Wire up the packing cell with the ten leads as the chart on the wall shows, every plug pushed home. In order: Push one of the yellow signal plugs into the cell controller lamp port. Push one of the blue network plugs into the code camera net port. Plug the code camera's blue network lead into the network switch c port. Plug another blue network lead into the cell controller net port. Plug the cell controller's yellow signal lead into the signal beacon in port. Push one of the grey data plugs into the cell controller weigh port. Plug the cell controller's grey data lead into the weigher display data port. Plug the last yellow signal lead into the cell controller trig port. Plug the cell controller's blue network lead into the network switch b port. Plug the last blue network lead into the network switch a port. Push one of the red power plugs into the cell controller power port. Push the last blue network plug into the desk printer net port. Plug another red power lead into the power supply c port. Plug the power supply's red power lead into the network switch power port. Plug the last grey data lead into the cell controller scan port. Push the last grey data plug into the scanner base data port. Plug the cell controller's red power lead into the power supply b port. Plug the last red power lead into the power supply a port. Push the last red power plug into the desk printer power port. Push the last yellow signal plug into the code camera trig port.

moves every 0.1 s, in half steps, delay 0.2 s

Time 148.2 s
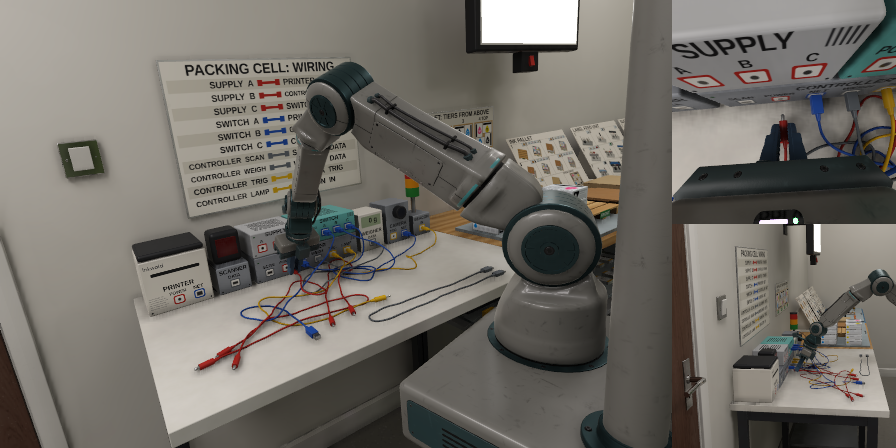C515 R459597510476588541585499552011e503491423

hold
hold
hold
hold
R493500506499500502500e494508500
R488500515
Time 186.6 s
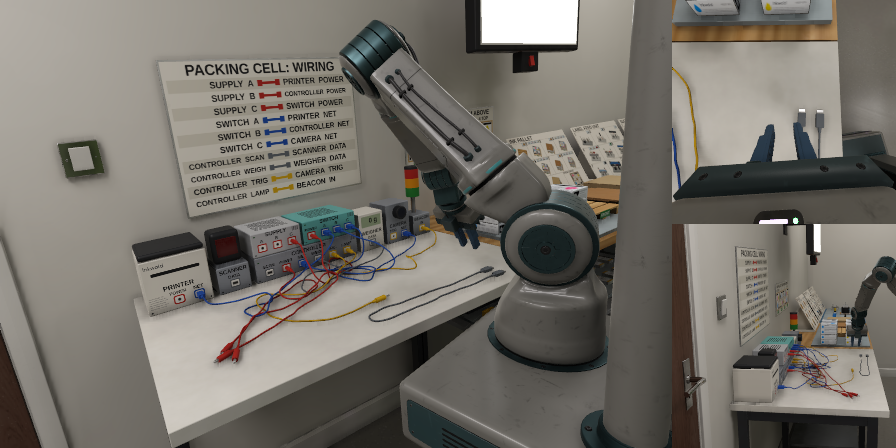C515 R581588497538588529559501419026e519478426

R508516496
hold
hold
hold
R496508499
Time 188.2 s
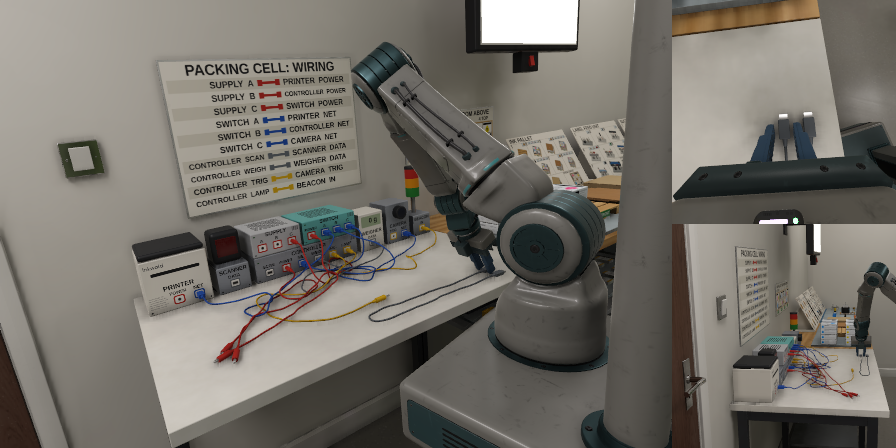C515 R587602493541588524551500414026e523484438

hold
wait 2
R500490500
R500472500
R496438500500498500500
R487412501500496500500e467476434
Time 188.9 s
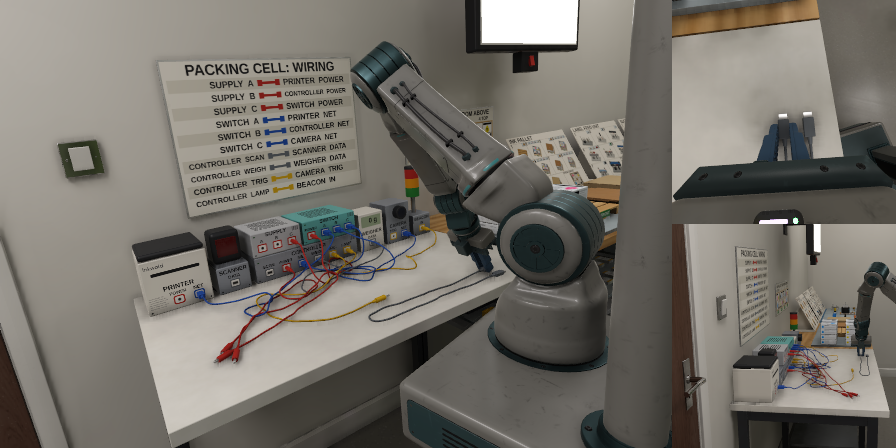C515 R587601493541588524551500414015e522484437

R472400500500492500500e464474418
R454398502500484500500e470470410
R434404501500478500500
R416416503501472498500
R401434503501466498500
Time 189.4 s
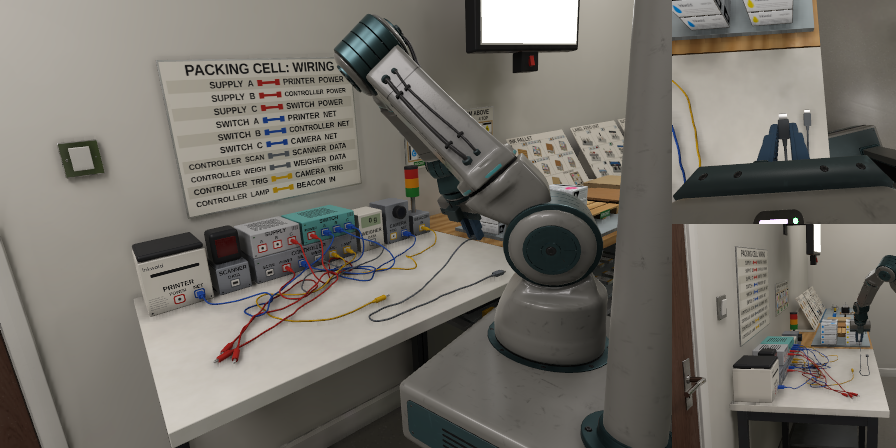C515 R579577493538588528559500419015e516477419

R390450502498462499500
R383460503500460500500
R381468504500460500500
R380476502500458500500
R379484504500458500500
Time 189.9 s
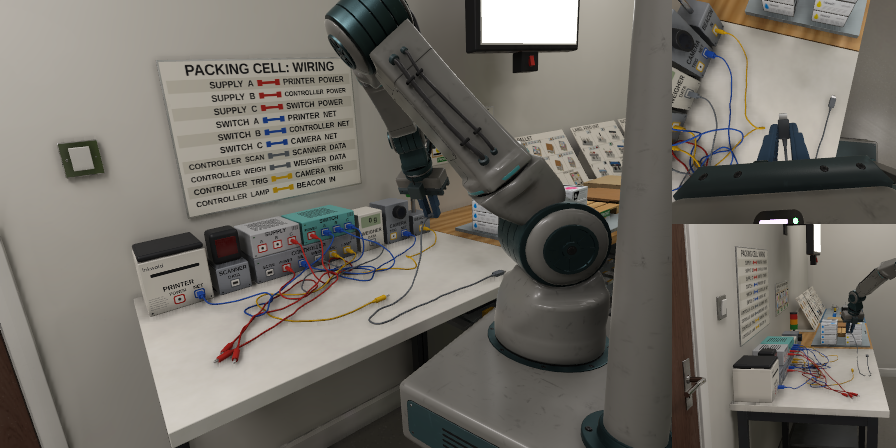C515 R551562493527588539582500443015e514471397

R379492504500458500500
R377502503499458502500
R378510501499458502500
R380516502499458502500
R379524504500458500500
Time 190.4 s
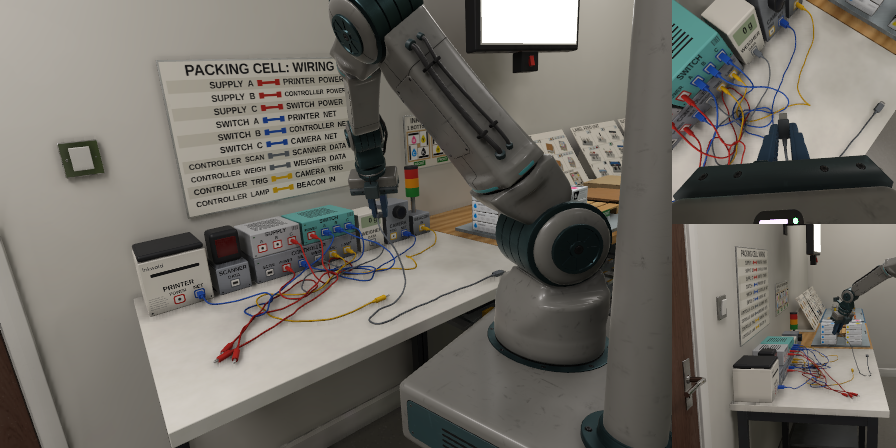C515 R518559494511588546598499478015e516468388

R382532503501460503500
R383540503501460503500e481518529
R386544502499460502500
R388552503500460500500
R392556504500462500500
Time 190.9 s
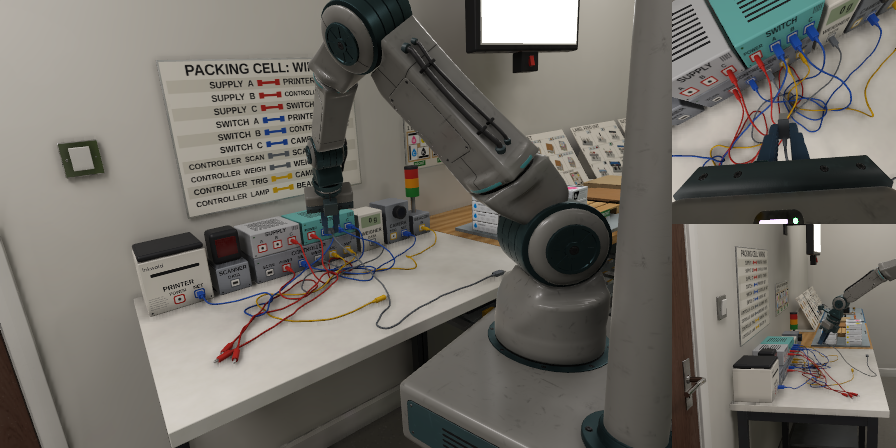C515 R486568494493588547599499516015e513471393

R395560506499464502500
R401564508499468502500
R416570518501474503500
R434576527499482502500
R455568534499490502500
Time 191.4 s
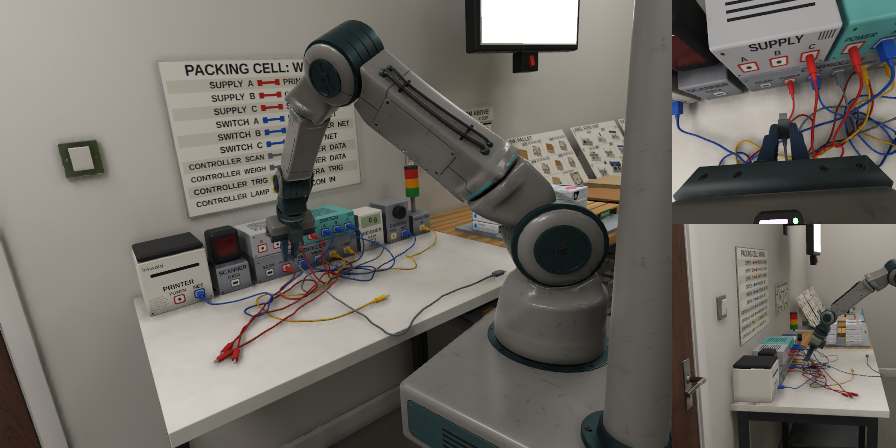C515 R457583495479588542588499547015e505480405

R472556534
R484532530
R489512524
R495500513
hold
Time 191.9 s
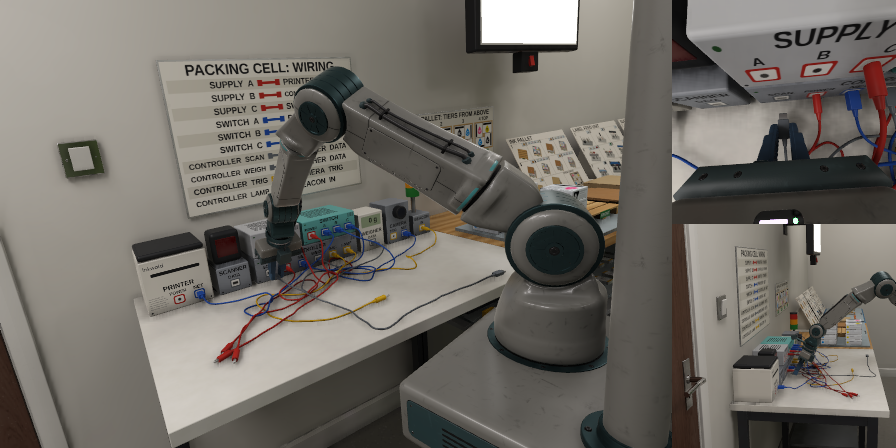C515 R447597503475588540585500552015e498493417

hold
R500500500
hold
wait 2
R493500512
R487502523501498498500
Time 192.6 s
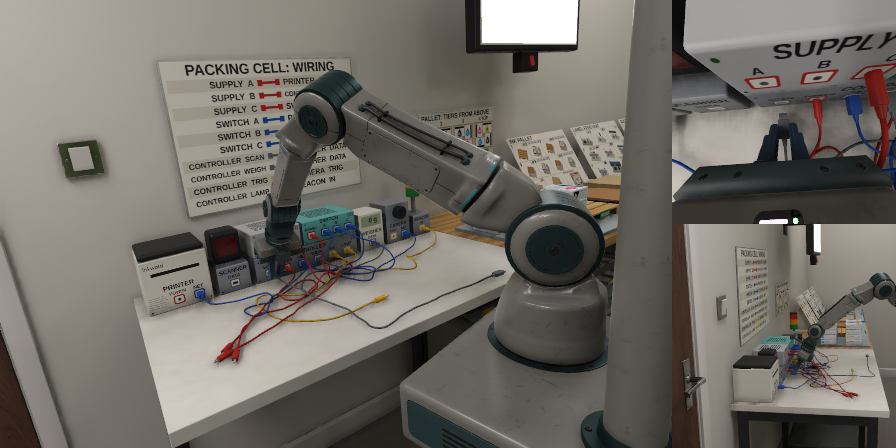C515 R447597504475588541585500552015e498495418

R486502525
R489500519
R493498512
hold
hold
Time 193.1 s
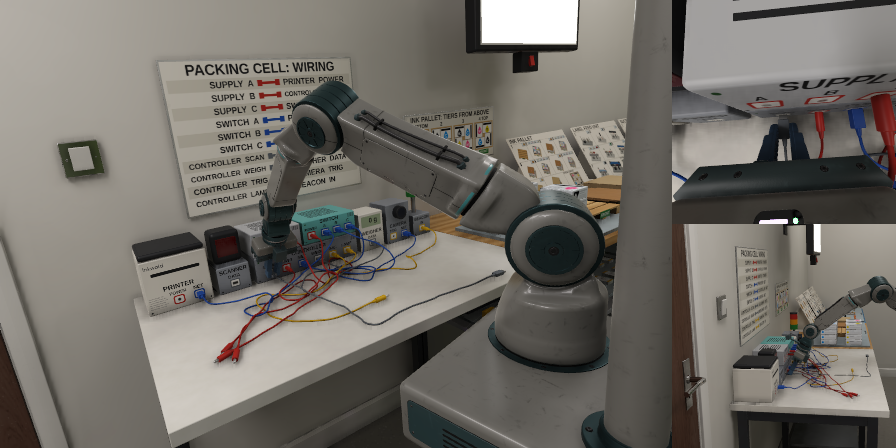C515 R444597508476589540585499553015e496499421

R495500509503500503500
R493502512
R490502515504500501500
R489502517506500502500
R492502514
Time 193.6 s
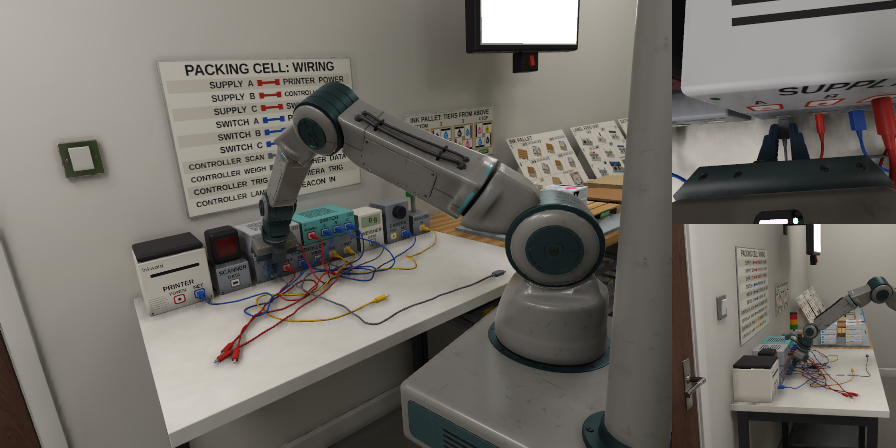C515 R444597509476588540585499553015e497499421

R493502512
hold
hold
R498502506502500501500
R501500498500500500500
R501500496
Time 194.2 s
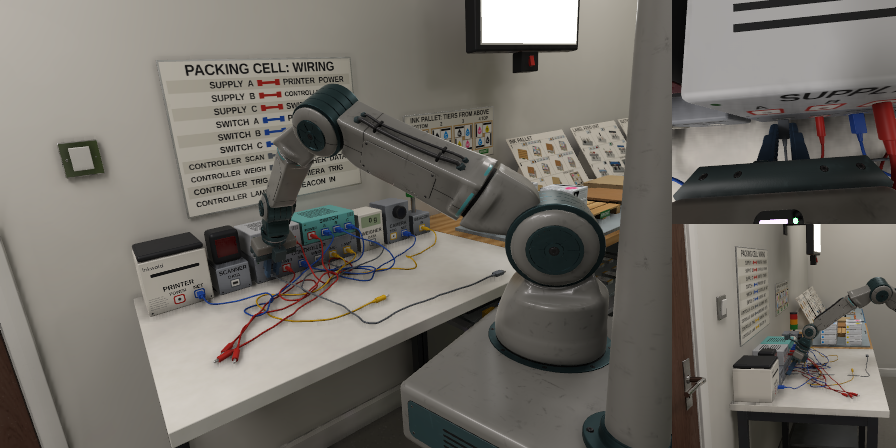C515 R443597509475588541585499553015e496500422

hold
hold
R501500498500500500511
hold
R501500498
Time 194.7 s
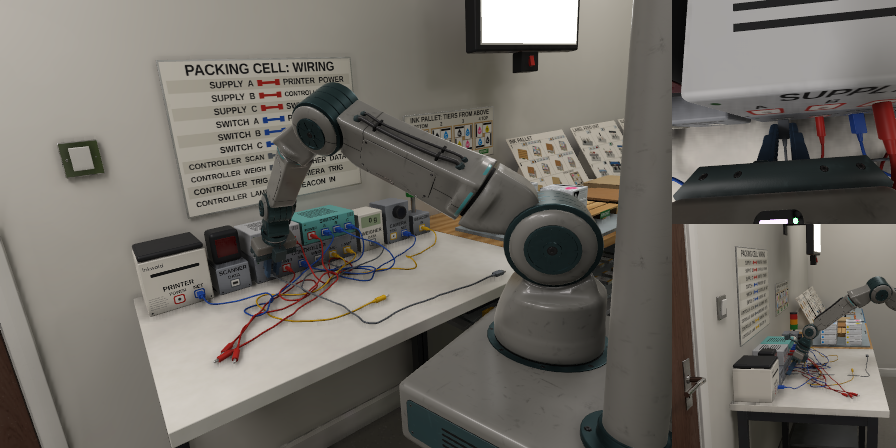C515 R444597509475588541585499553018e496499421

hold
hold
hold
R504488495
R509472486
R526454476500504500500
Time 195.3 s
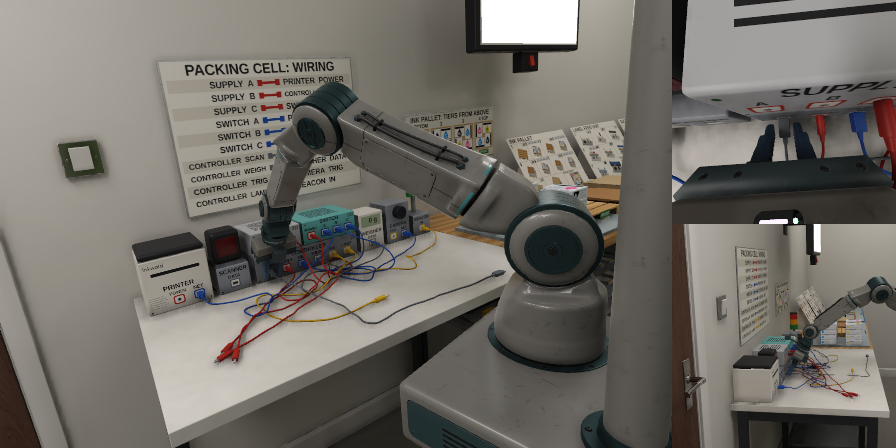C515 R444597509475588541585499553026e497499421

R547444466500510500500
R574448457500518500500e526436443
R596458455498524499500e528438438
R606466452498526499500
R610466452500528500500
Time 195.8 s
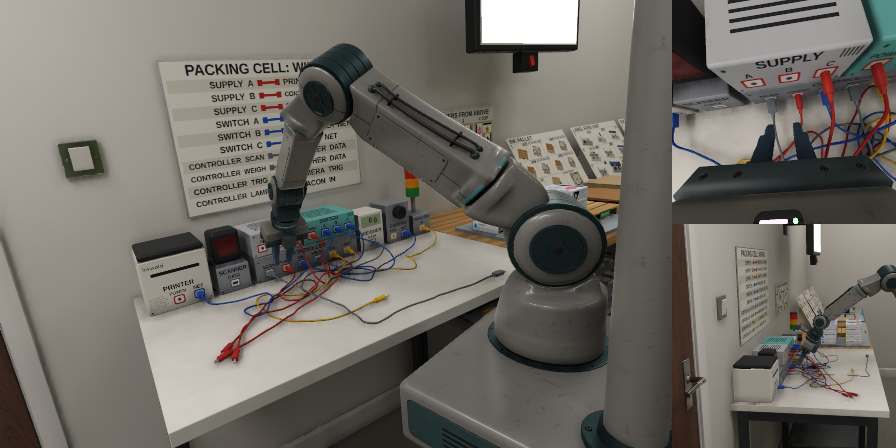C515 R456585500479588543589499545026e502486412

R611466450500528500500
R608466451499528497500
R610468452499528497500
R611468454501530498500
R614472457500532500500
